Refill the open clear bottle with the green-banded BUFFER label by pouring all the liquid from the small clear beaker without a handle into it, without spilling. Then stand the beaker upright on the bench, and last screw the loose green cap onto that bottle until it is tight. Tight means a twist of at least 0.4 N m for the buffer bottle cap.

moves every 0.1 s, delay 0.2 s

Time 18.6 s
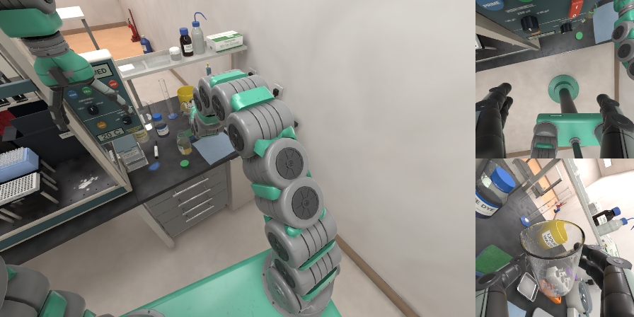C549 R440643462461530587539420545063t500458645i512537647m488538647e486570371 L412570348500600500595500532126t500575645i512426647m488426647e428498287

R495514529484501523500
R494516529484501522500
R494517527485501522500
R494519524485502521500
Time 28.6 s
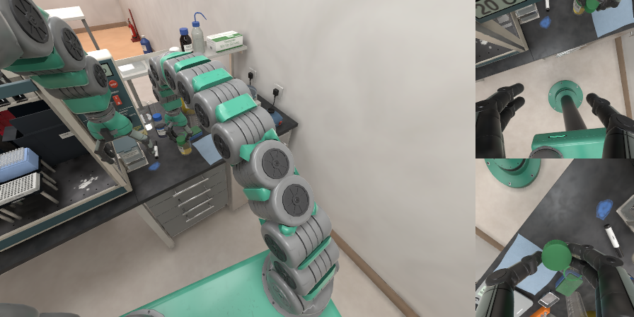C549 R434645416500600500402500520034t500476645i512527647m488526646e469552369 L421607348498599514598499520094t500557646i512446647m488446647e434508284

R491487524500465500500 L508545530518506502500i500494499m500494499
R491496518500456500500 L508543532519506502500
R493500513500452500500 L507542534520506502500
R493503510500451500500 L506541536521505502500
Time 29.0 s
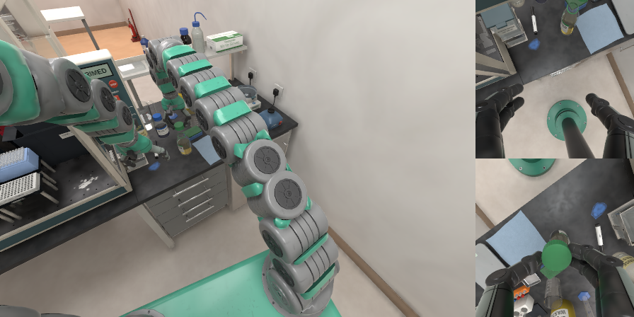C549 R431638426500600500403500476034t500476645i512527647m488526646e467557376 L425626360498593537599498511097t500558646i512444647m488444647e433518289

R493502508500451500500 L505539538522504501500
R493503507500451500500e502522513 L505540538522503501500
R493505506500452500500e499520510 L503538540523502501500e484550539
R493506505499455500500e496517507 L503538540523501501500
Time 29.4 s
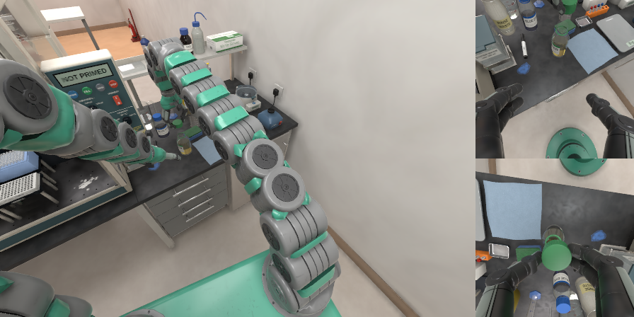C549 R428638429500600500441500419034t500476645i512527647m488526646e467564380 L427642376499579561600498504098t500558646i512443646m488443646e427533301

R493503503500463501500e492509502 L502535538522500501500
R496505502500471500500e495507502 L501532537521500501500
R496505499500479500500e497506501 L499529535521499501500
R498504499500485500500e499506502 L497528533521498501500
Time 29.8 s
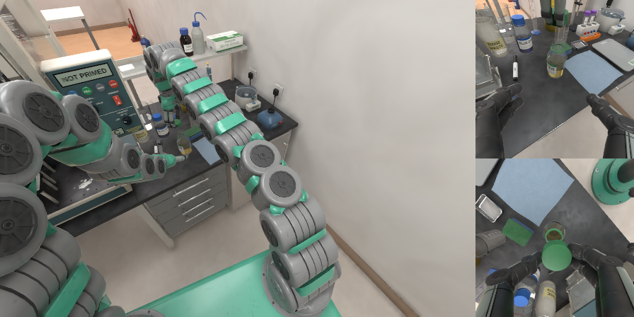C549 R426640431500600500492500400034t500476645i512527647m488526646e465569382 L428656392499558581600499502098t500558646i512443646m488443646e423555319

R498503499500489500500e499504501 L496527532521498502500
R498501500500494500500 L494523528519503501500
L493518523517508501500
L493512516513512500500
